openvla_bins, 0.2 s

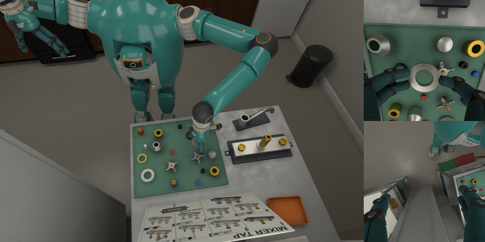R -478 -246 715, 1 50 86, 99 10 -8, 126, tips 0 -75 146, 12 74 147, -12 74 147. L 69 90 873, 0 50 86, 12 86 -50, 48, tips 0 33 131, 12 -31 131, -12 -31 130. Base. Camera 877, -1 -50 -86

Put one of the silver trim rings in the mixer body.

128 128 128 128 128 128 255 128 128 128 128 128 128 128 128 128 164 122 117 128 128 128 66 128 128 128 128 128 128 128 128 128 128 128 128
